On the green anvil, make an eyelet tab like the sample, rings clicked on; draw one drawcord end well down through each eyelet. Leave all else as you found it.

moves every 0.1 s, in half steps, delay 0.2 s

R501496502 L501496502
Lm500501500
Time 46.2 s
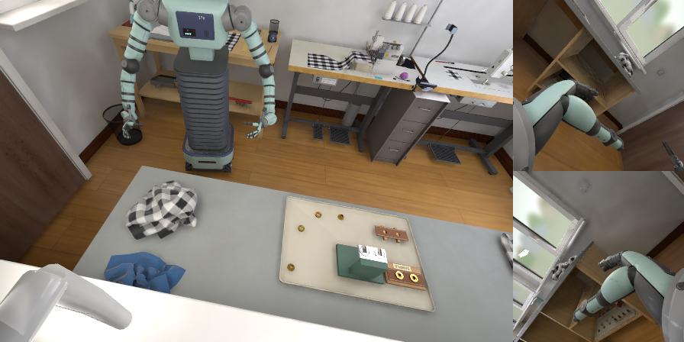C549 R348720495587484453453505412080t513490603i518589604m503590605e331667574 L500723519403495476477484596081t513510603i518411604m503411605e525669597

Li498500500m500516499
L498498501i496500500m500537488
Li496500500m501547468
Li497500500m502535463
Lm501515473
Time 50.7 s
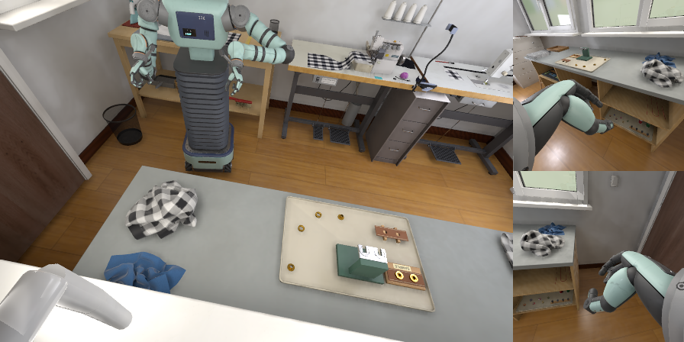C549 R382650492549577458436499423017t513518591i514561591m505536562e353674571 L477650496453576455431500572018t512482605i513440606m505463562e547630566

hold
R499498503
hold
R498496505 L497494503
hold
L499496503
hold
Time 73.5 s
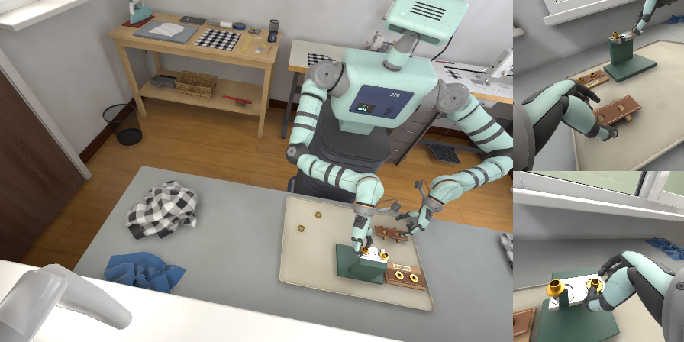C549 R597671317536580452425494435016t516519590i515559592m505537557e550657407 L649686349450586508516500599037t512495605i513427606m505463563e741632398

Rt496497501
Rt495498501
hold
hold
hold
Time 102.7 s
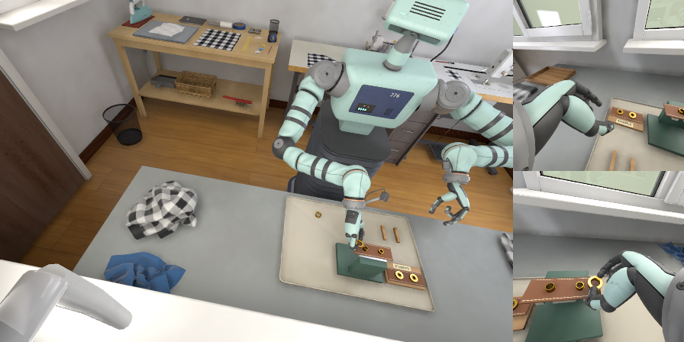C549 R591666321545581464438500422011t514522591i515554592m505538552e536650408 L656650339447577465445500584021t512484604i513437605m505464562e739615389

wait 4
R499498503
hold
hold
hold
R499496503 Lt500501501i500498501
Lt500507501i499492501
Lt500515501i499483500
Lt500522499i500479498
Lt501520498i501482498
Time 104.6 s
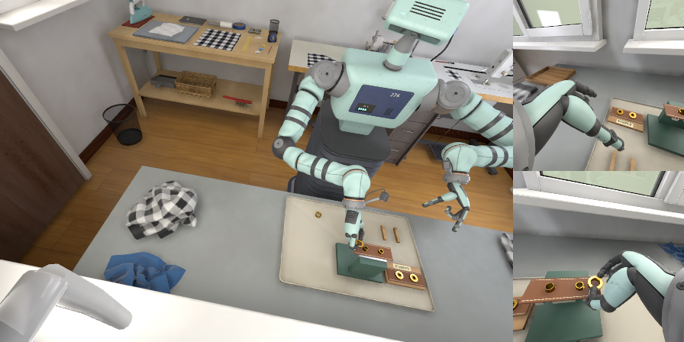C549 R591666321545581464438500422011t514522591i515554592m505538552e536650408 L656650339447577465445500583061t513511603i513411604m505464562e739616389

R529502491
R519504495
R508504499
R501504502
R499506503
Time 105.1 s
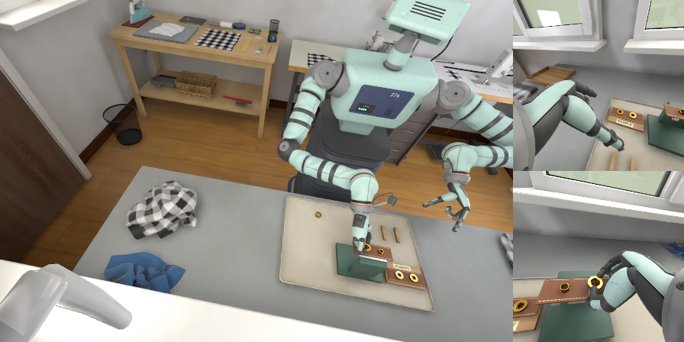C549 R597667318545581464438500422011t514522591i515554592m505538552e541650405 L656650339447577465445500583061t513511603i513411604m505464562e739616389

R499506503t501505498i501494498
R499504503t500502499i500498499
Rt500499500i500501500
hold
Rt499497500i500502500
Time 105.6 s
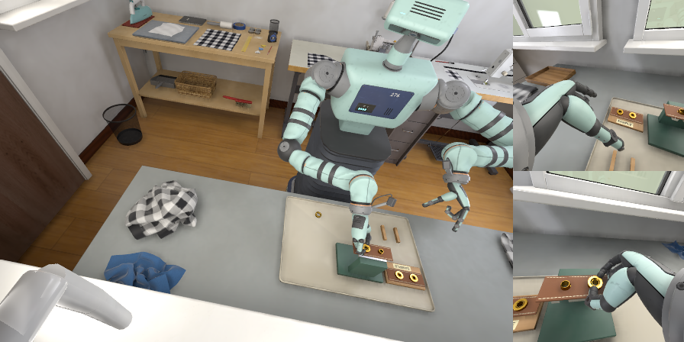C549 R597669318545581463438500422011t514522591i514555592m505538552e541651406 L656650339447577465445500583061t513511603i513411604m505464562e739616389

Ri500502500
Rt499498500
Rt501500500i499502500m500499503
Rt501501500i500501500m500500505
Rm500500505
Rm500500505
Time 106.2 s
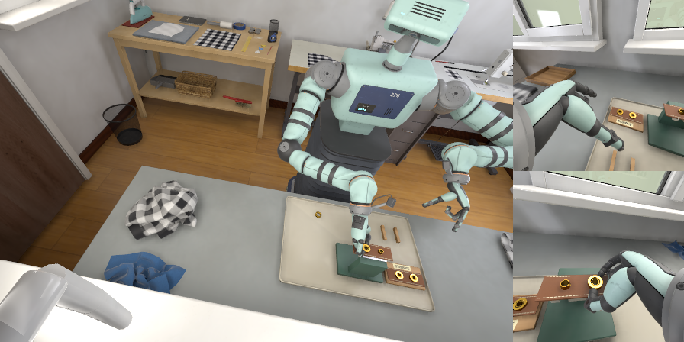C549 R597669318545581464438500422016t513519591i514558592m505537553e541651406 L656650339447577465445500583061t513511603i513411604m505464562e739616389

Rm500500505
Rm500499504
R499494503
R501486502m500500501
R504480500
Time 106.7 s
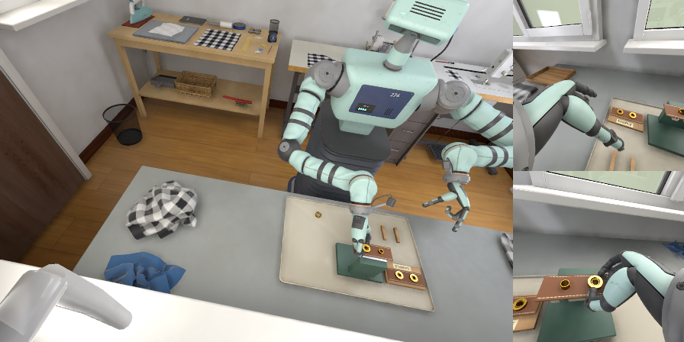C549 R597669318545581464438500422015t514520591i514558592m505537561e541651406 L656650339447577465445500583061t513511603i513411604m505464562e739616389

R504486500
R501492502
hold
Rt500505500i500495500
hold
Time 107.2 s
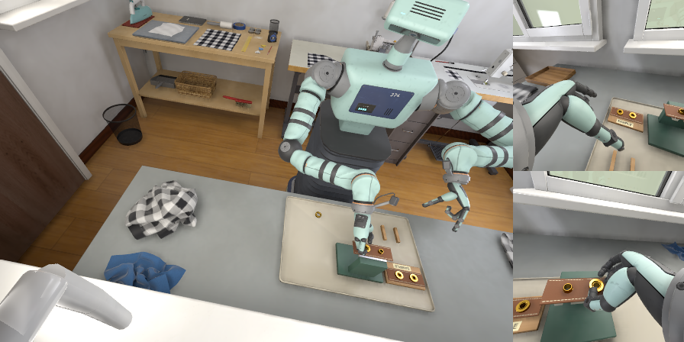C549 R598667318545581464438500422014t514520591i514558592m505537562e542650405 L656650339447577465445500583061t513511603i513411604m505464562e739616389

Ri500495500
hold
Rt500502500
hold
Rt500500499i500497499m500500499
Ri500499500m500500501
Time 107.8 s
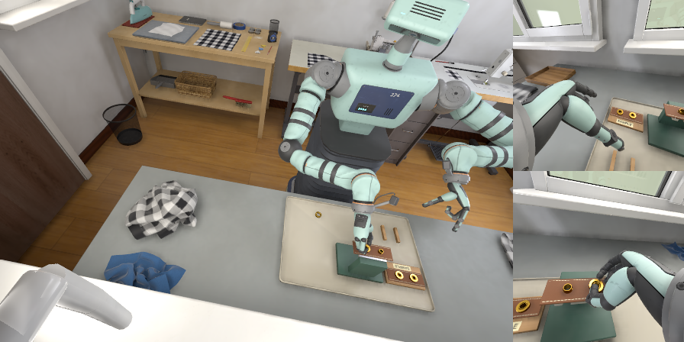C549 R598667318545581464438500422006t514526591i515552592m505537562e542650405 L656650339447577465445500583061t513511603i513411604m505464562e739616389

Rt500500499i500498499m500499500
R499498503t500501500i500501500m500500501
R499500503
R499504503
R499510503
R501514502
R501518502
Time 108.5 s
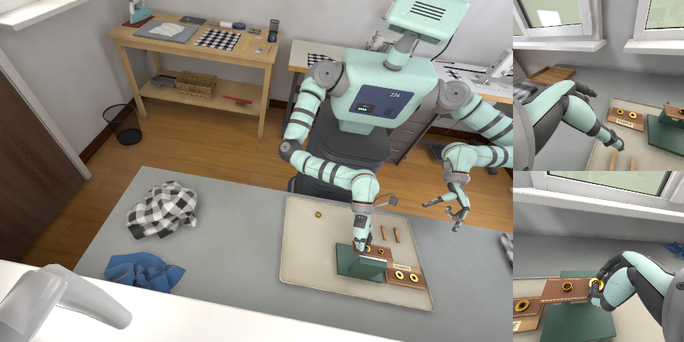C549 R598668318545581464438500422005t514527590i515552592m505536563e542651405 L656650339447577465445500583061t513511603i513411604m505464562e739616389

R500526500
R500530500i500499500m500500499
R502532499502500499500t499501501i500498501m500500497
R501534497i499498501
Rm500500497
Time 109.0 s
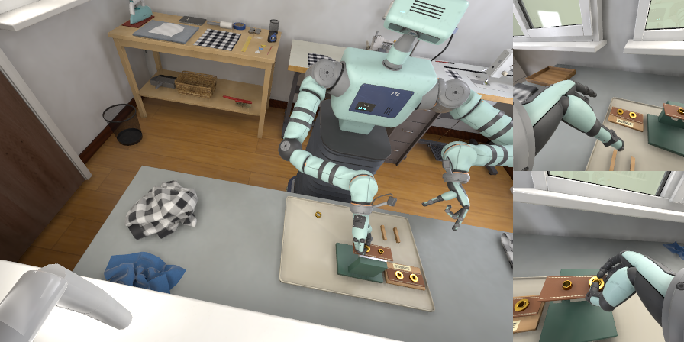C549 R598669318546581462438499422005t516527588i516553589m505537562e542651406 L656649340447577464445500583061t513511603i513411604m505464562e739616389

Rm500500498
hold
R502532499
Re501504502
hold
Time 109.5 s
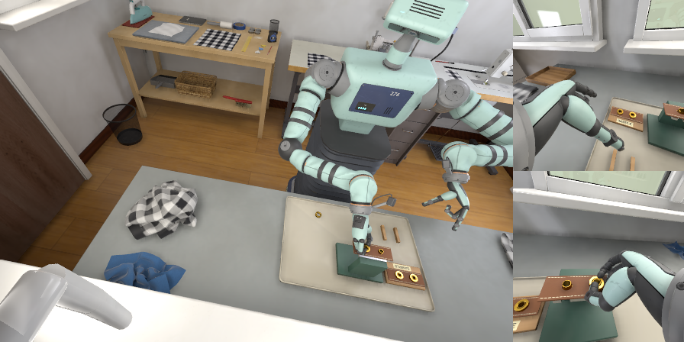C549 R598669318546581462438499422005t517527588i516552588m505537559e542651406 L656649340447577465445500583061t513511603i513411604m505464562e739616389

hold
R502504499
R498480505m500500499
R489472528502504499500t497500501i499500502m500501500
R477474560499506498500t499496501i500503501m500500502e473514531
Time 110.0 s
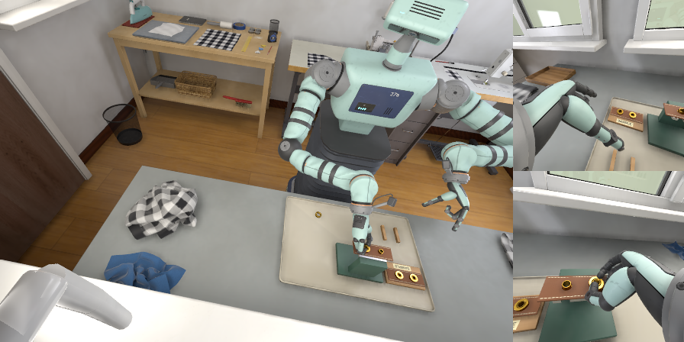C549 R598668318545581463438500422004t516527589i515552590m505537558e542651405 L656650339447577465445500583061t513511603i513411604m505464562e739616389

R468492586497510499500t499495501i499505501m500500502e466528551
R462514599498512501500t500495500m500500502e467540567
R460530598500514500500m500500503e470544575
R460538594502514499500i500501500e472538579
R463546590503512501500e471534583
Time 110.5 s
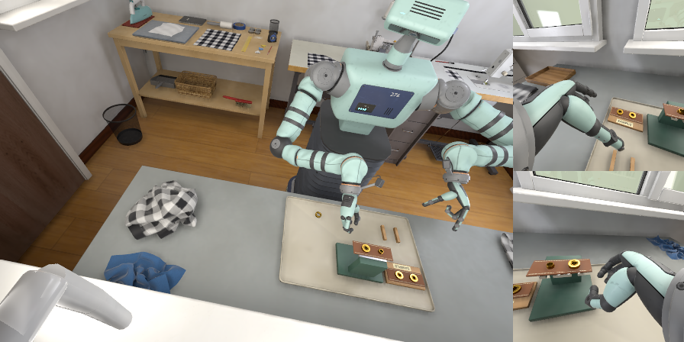C549 R590667337543581459432499427011t514523590i514556592m505537560e535657416 L656649340446577465445500584061t513511603i513411604m505464562e739616390

R466554587501512502500e472526587
R467562585500512500500e475520588 L499498503
R469564578500512500500e475514584
R474560563500512500500e482508566
R481552547500510500500e486504550
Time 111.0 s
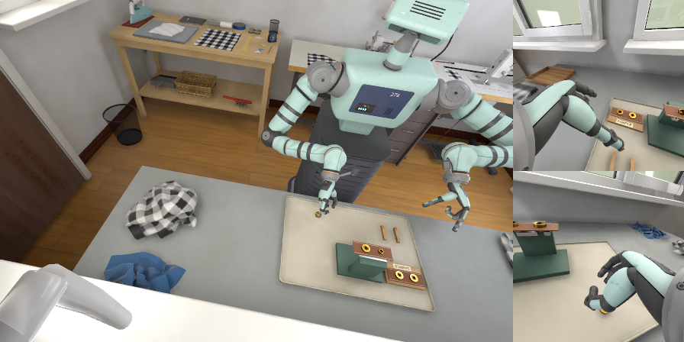C549 R581682360538581455423500436012t515522590i514556592m505537562e527666439 L656649339447577465445500583061t513511603i513411604m505464562e739616389

R488536532
R494520517503502501500t499497501i499503500
R497508510t499494501i499507500
R498502505500502500500t499494500
hold
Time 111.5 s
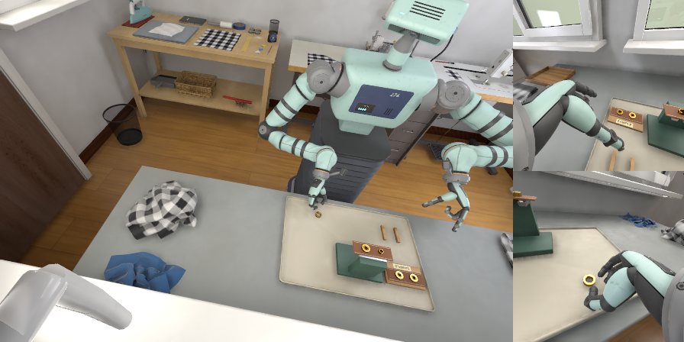C549 R577693370534581453420500441014t514520591i514558592m505537562e524667452 L656650339447577465445500583061t513511603i513411604m505464562e739616389

R501498502
hold
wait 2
R498504482
R498510465
R497516469
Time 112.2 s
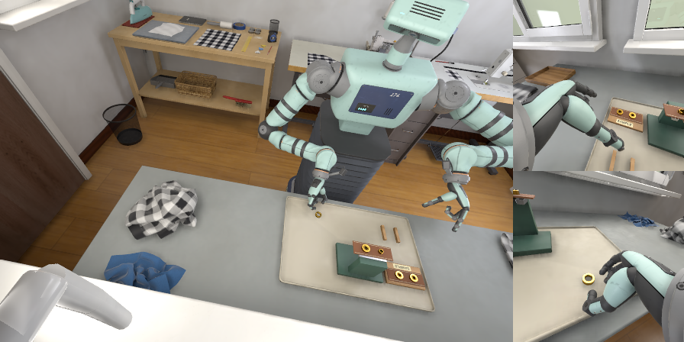C549 R577693370534581452419499441022t514515590i513563592m505537562e524667453 L656650339447577465445500583061t513511603i513411604m505464562e739616389

R498518482t500503500i500497500
R498514494t501505500i501495500e497494491
R498510501i501495500
Ri501495500
Rt500502500i500495500
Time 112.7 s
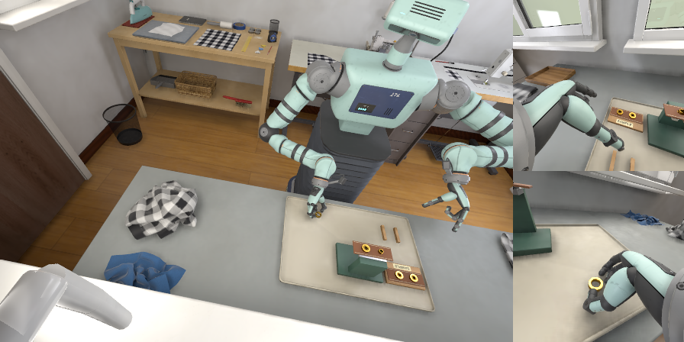C549 R576698363534581452419499441017t514519590i514560592m505537562e525667448 L656650339447577465445500583061t513511603i513411604m505464562e739616389

Rt500502500i500495500
Rt500502500i501495500
Rt500499500i501498499
Rt500502499i501497498m500500498
R501492502t500506498i501495497m500500497
R502484499
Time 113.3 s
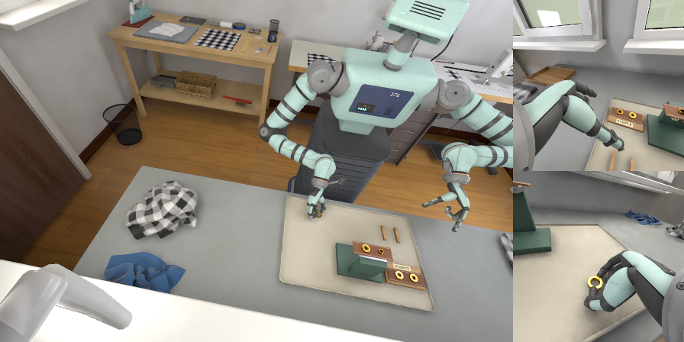C549 R576699363534581452419499441012t514521591i515554592m505537562e525666448 L656650339447577465445500583061t513511603i513411604m505464562e739616389

R504474494500498500500t501507497i501493497m500500497
R511464483500496500500i501492497
R522452466500494500500m500500497e513496455
R534442447500492500500t500507497e521494435
R538434437500488500500e527490424
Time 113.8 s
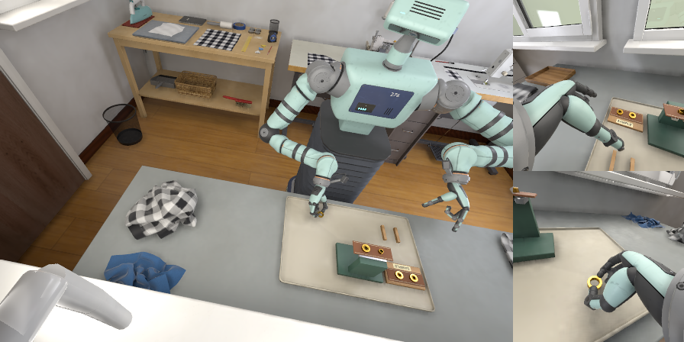C549 R577694361535581453420500440011t515522591i515554592m505537558e526666446 L656650339447577465445500583061t513511603i513411604m505464562e739616389

R542430433499488498500m500500498e531484422
R542428433499488498500e534478419
R542430433500488500500e535472421
R543434431498488501500m500500498e533464422
R544438428498486501500
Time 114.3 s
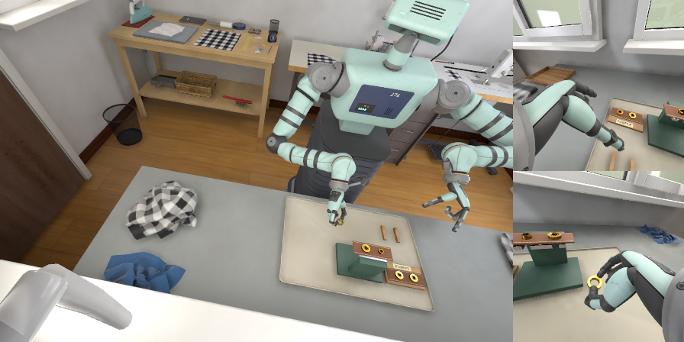C549 R588677344540581457426500432010t515522591i515554592m505537555e533663426 L656650339447577465445500583061t513511603i513411604m505464562e739616389

R544456428500486500500
R542474429499488498500
R531492446497492499500
R518506468497494499500
R507510485
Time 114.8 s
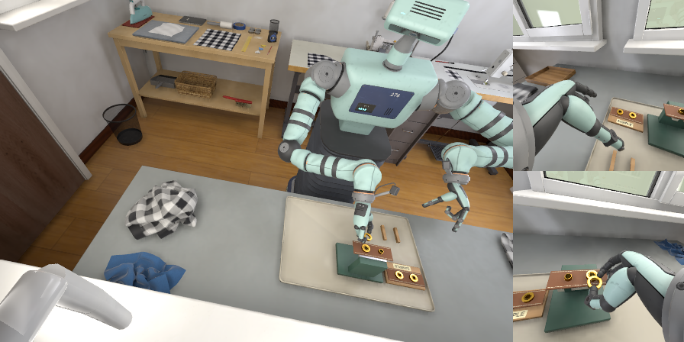C549 R600664324544581463435500424010t515522591i515554592m505537553e543653406 L656650339447577465445500583061t513511603i513411604m505464562e739616389

R502504495
R500500500
hold
hold
R499498503
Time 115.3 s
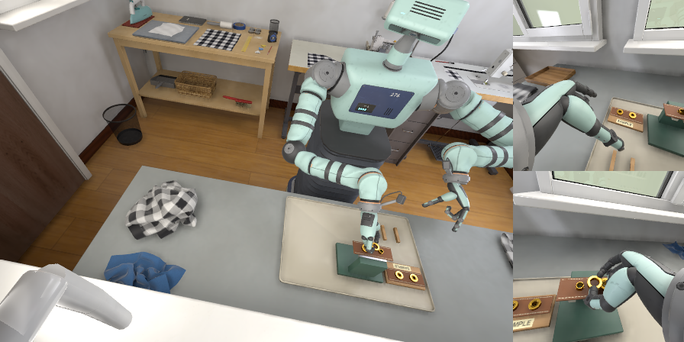C549 R603666319546581463437500422010t515522591i515554592m505537553e546651404 L656650339447577465445500583061t513511603i513411604m505464562e739616389

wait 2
R516500496508500497500e512488485
R530502489512500493500
R526502490511500494500
R516502496507500495500
R506504500
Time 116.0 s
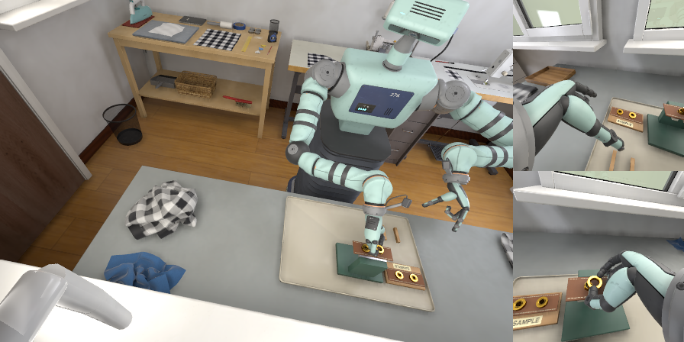C549 R607667317548582468437506422010t515522591i515554592m505537553e548649401 L656650339447577465445500583061t513511603i513411604m505464562e739616389

R501504502
R499506503
R499506503t501505498i501494498m500501499
R499502503t500502499i500498499m500501500
Rt500499500i500501500m500499500
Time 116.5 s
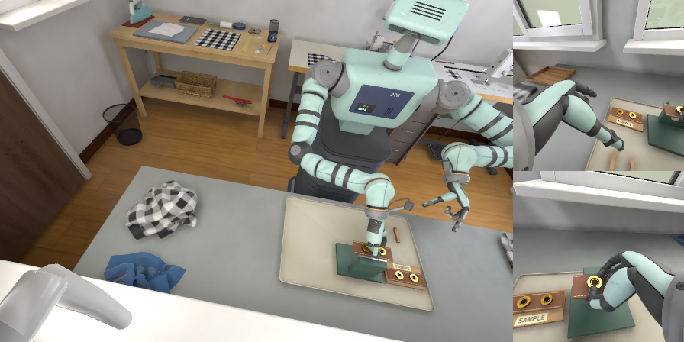C549 R609669317549581469437509423011t515522591i515554592m505537553e551649400 L656650339447577465445500583061t513511603i513411604m505464562e739616389

Rm500499501
Rt499497500i500502500
Rt499497500i500503500
hold
Rt499500500m500500502
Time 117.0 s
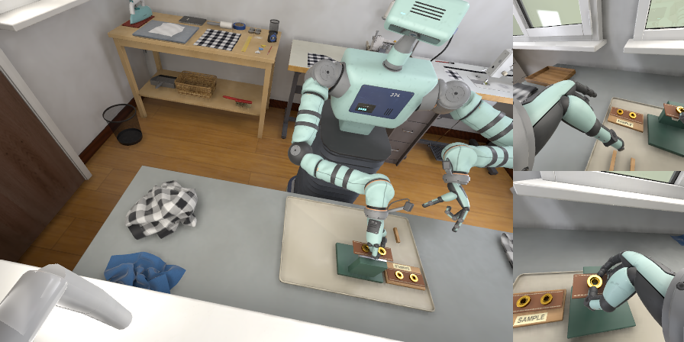C549 R609669317549582469437509423013t515520591i515556592m505537554e551649401 L656650339447577465445500583061t513511603i513411604m505464562e739616389

Rt500501500i499501500m500500505
Rm500500505
Rm500500505
Rm500500504
hold
R499496503498500501500
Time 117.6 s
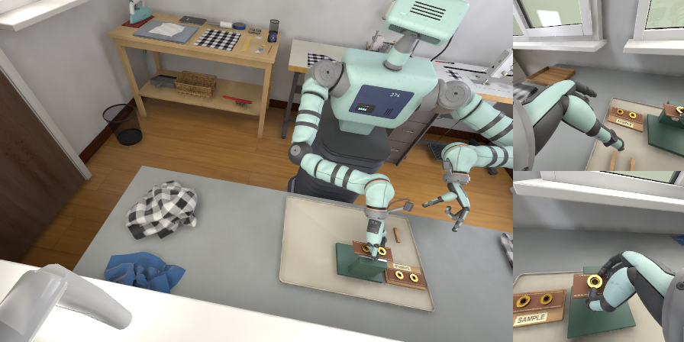C549 R609669317549582469437509423015t514520591i514559592m505536559e551649401 L656650339447577465445500583061t513511603i513411604m505464562e739616389

R501490502494500502500
R503486501489500506500
R505486502489500506500
R503488503493500505500m500500501
R501492502496500501500
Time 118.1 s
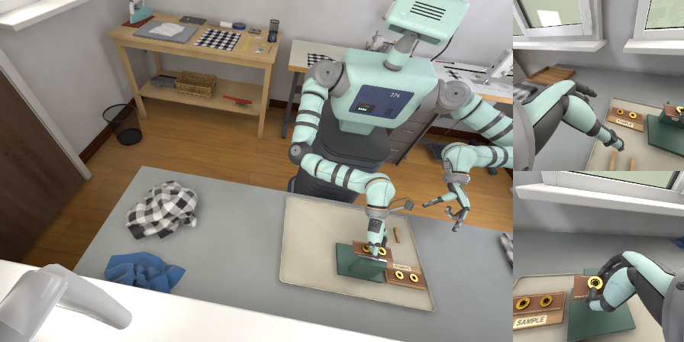C549 R609668316547581466437504422015t514520591i514559592m505536562e551649401 L656650339447577465445500583061t513511603i513411604m505464562e739616389

hold
hold
Rt500503500i500497500
Rt501505500i501494500
hold
Rt500503500i500496500
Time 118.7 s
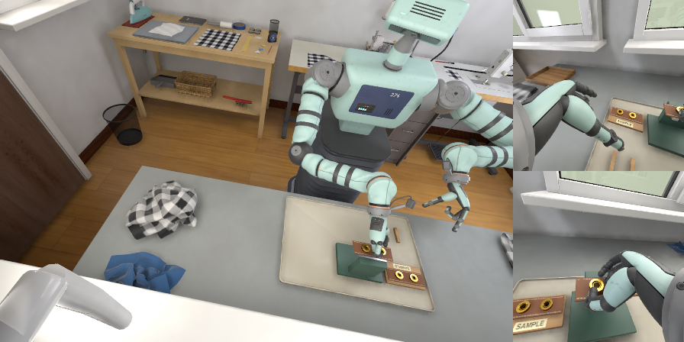C549 R610667316546581463437500422014t514521591i514558592m505536563e551649401 L656650339447577465445500583061t513511603i513411604m505464562e739616389

hold
Rt500502500
Rt500498499i501498499
Rt500500499i501497498m500500498
Ri500500499m500501500
Rt500501500i500499500m500500499
Rt500501500i500499500m500500498
R499502503t500501501i500501501m500500501
R499508503
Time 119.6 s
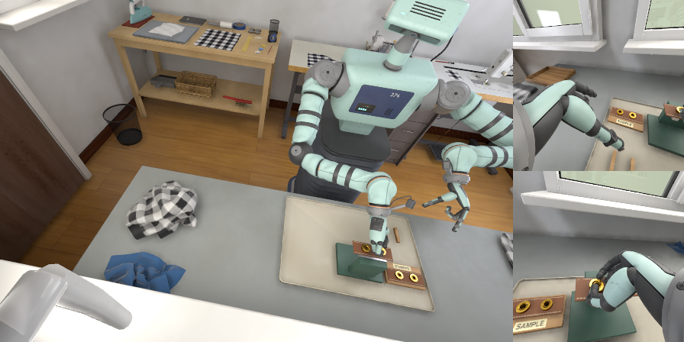C549 R610667316546581463437500422005t515526590i515551591m505537562e551649401 L656650339447577465445500583061t513511603i513411604m505464562e739616389

R499512503
R499516503
R498522501
R500528500i499500501
R499532498t499501500i499499500m500500499
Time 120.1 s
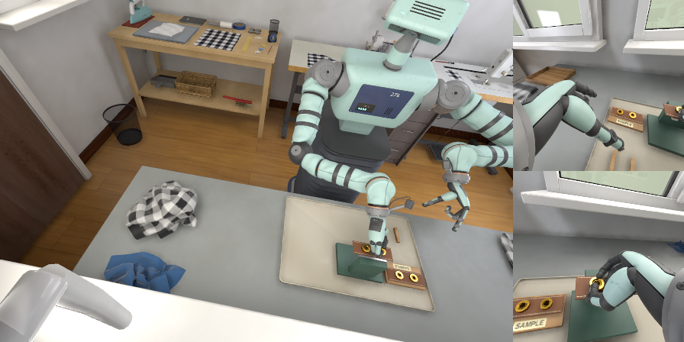C549 R610668317546581463437500422004t516527590i516552591m505537563e551650401 L656649340447577465445500583061t513511603i513411604m505464562e739616389

R499534498503500501500m500500497
R499534498
Rm500500497
Rm500500498
hold
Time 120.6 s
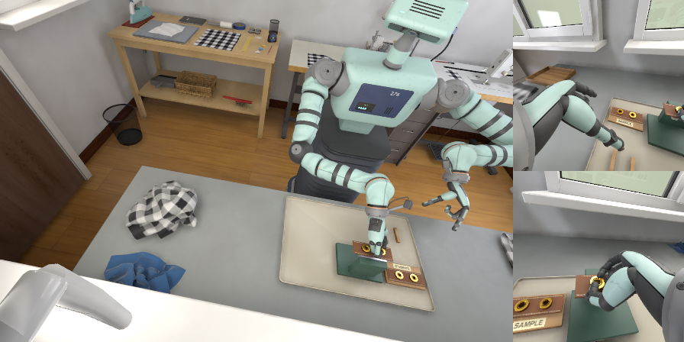C549 R610669317545581462438498422005t517527588i516552588m505537560e551650401 L656649340447577464445500583061t513511603i513411604m505464562e739616389

hold
R498504501e499496498
R495478504m500500499e494492496
R475458518501502497500t497499501i499500502m500499500e479498506
R453444541499504498500t499497501i500503501m500500502e460506519
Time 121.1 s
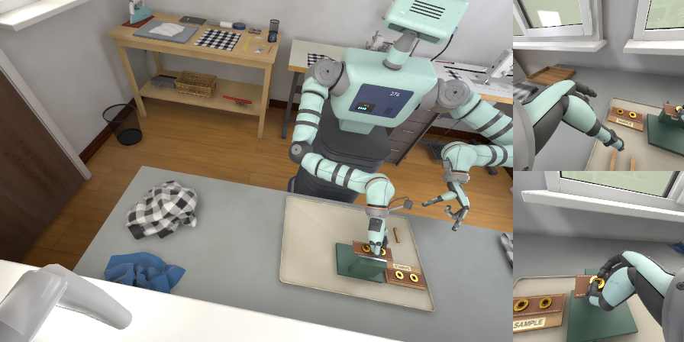C549 R610669317545581463438499422005t517527589i516552589m505537558e551650401 L656650340447577465445500583061t513511603i513411604m505464562e739616389

R433452561497508497500t499496501i499504501m500500504e449516534
R421464568497512497500m500500504e443522547
R414474568497512497500t500498500e441522554
R414478566497510499500i500501500e440518558
R414478566499510498500e443514559
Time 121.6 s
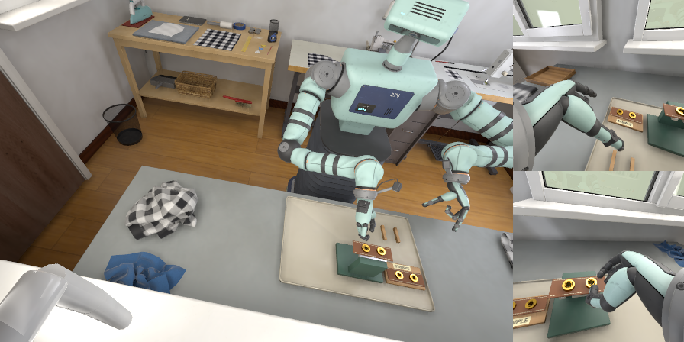C549 R596658327545580459433500426009t514524590i515555592m505536561e540653408 L656649340446577465445500584061t513511603i513411604m505464562e739616389

R416478567499512498500e444508561
R418478567497512499500e444504563
R421478563497510499500e446500562
R438482551499508498500e457496552
R456488536500506500500
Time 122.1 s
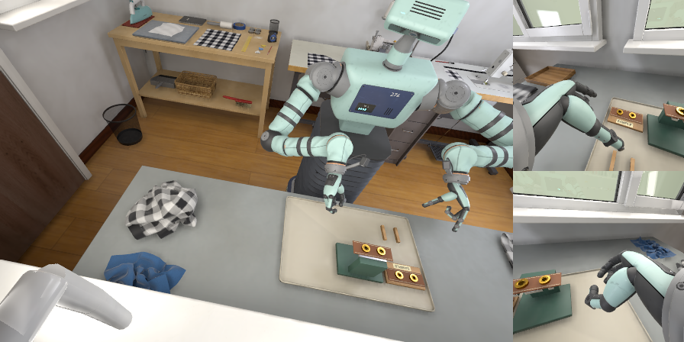C549 R573652345542577453426499433010t515523590i514556592m505536562e524656425 L656650339446577465445500584061t513511603i513411604m505464562e739616389

R473492520
R487496511500502500500
R494496507
R496496506
hold
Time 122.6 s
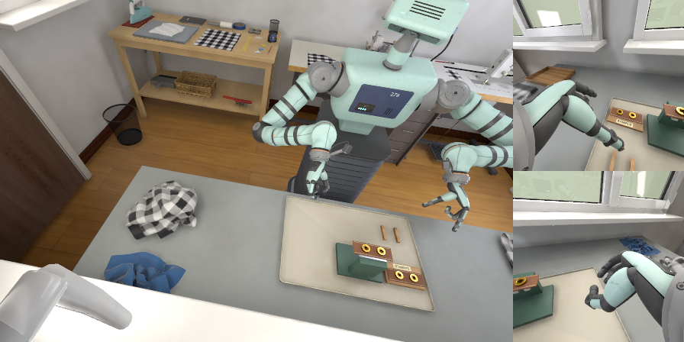C549 R562650353540577450423500436010t515523590i514556592m505536562e517655435 L656650339447577465445500583061t513511603i513411604m505464562e739616389

R497496503
hold
R499498503
hold
hold
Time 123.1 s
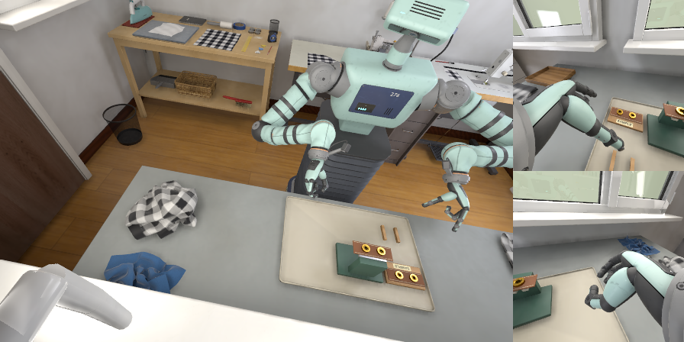C549 R561650354540577450423499437010t515523590i514556592m505536562e516655435 L656650339447577465445500583061t513511603i513411604m505464562e739616389

hold
B500498500
B499493500
B498488500
B497483500
B497478500
B496473500
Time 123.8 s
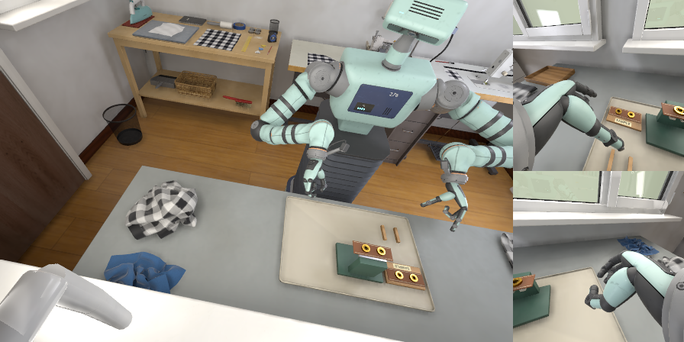C549 R560650354540577450423499437010t515523590i515556592m505536562e514655436 L654650340446577465445500583061t513511603i513411604m505464562e736616390

B495469500
B494464500
B493460500
B493456500
B492452500
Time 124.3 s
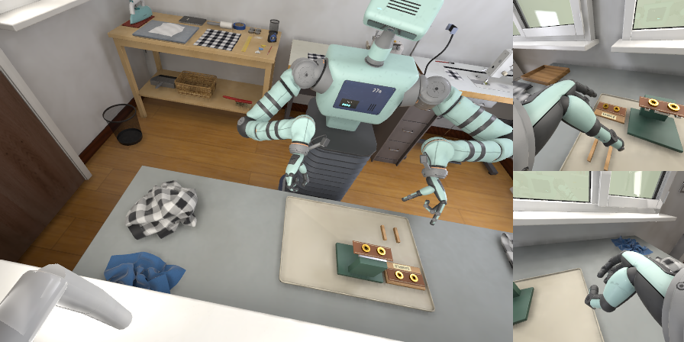C549 R544650359540577450423499437010t515523590i515556592m505536562e499655441 L639650345446577465445500583061t513511603i513411604m505464562e721616395

B491448500
B491445500
B491441500
B490439500
B489436500
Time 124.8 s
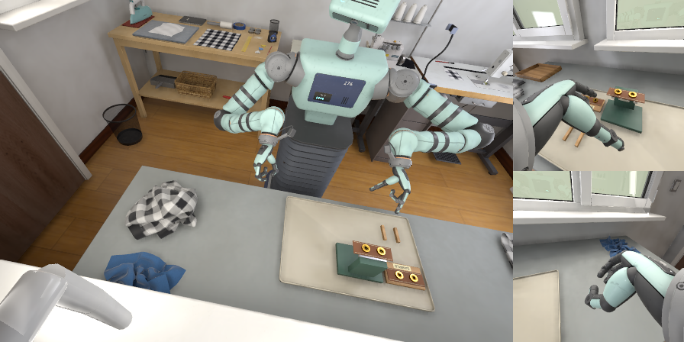C549 R518650368540577450423499437010t515523590i515556592m505536562e472655450 L612650354446577465445500583061t513511603i513411604m505464562e695616404

B489434500
B489432500
B489430500
B489429500
B488428500
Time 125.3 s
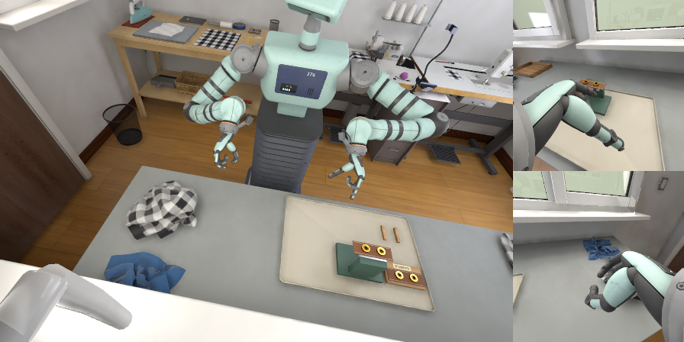C549 R484650380540577450423499437010t515523590i515556592m505536562e438655461 L578650365447577465445500583061t513511603i513411604m505464562e661616415

B488427500
B488427500
B488428500
B488428500
B489428500
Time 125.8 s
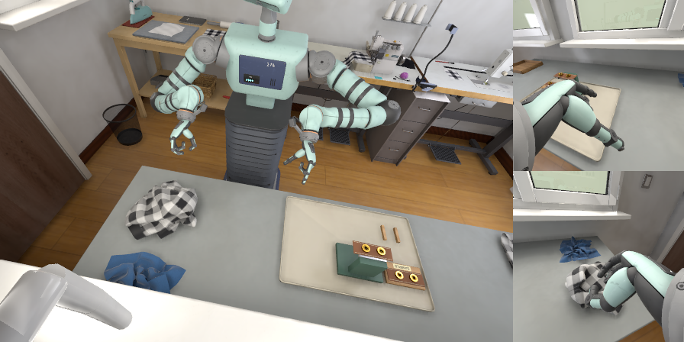C549 R445650392540577450423499437010t515523590i515556592m505536562e400655474 L539650378447577465445500583061t513511603i513411604m505464562e622616428

B489429500
B489431500
B489433500
B489435500
B489437500
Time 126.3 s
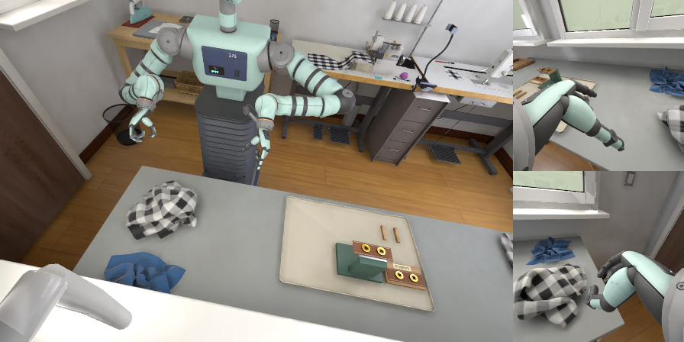C549 R407650404540577450423500437010t515523590i515556592m505536562e362655486 L501650390447577465445500583061t513511603i513411604m505464562e585616440

B490440500
B491443500
B491446500
B492450500
B493454500
